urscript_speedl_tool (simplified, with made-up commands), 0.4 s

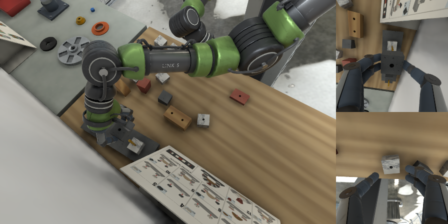R 78 676 518, 10 98 18, -88 0 47, 57, tips 0 -38 146, 12 37 146, -12 37 146. L -206 525 188, 0 100 -1, -52 0 -86, 38, tips 0 28 144, 12 -28 146, -12 -28 146. Base. Camera 739, -12 91 41, 99 13 0

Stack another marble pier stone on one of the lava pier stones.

right: speedl(in_tool([0.000, 0.000, 0.000, 0.00, 0.00, 0.00]), a=5)
right: rq_move(139)
right: set_thumb([0.000, 0.000, 0.000])
right: set_index([0.000, 0.000, 0.000])
right: set_middle([0.000, 0.000, 0.000])
left: speedl(in_tool([-0.001, 0.005, 0.115, 0.02, -0.02, 0.00]), a=5)
left: rq_move(208)
left: set_thumb([0.000, 0.000, 0.000])
left: set_index([0.000, 0.000, 0.000])
left: set_middle([0.000, 0.000, 0.000])
set_base([0.000, 0.000, 0.000])
